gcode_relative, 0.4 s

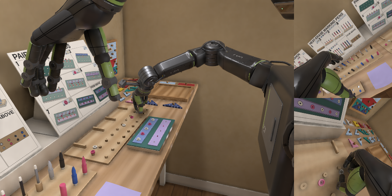R 578 -339 11, 0 0 -100, 61 -79 0, 9, tips 17 30 106, 18 64 108, 6 43 74, -10 40 66, -21 39 60. L 424 285 327, 0 0 -100, -100 0 0, 96, tips 15 12 123, 21 -106 124, 4 -106 125, -13 -107 122, -28 -104 102. Base. Camera 214 566 435, 31 -89 -34, -94 -33 0

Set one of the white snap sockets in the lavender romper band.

T1 G91 G1 X-0.2 Y0.0 Z-7.0 A0.0 B0.0 C0.0 S8.6
T1 M100 (thumb) -0.1 1.9 0.1
T1 M100 (index) 0.5 -1.5 -0.1
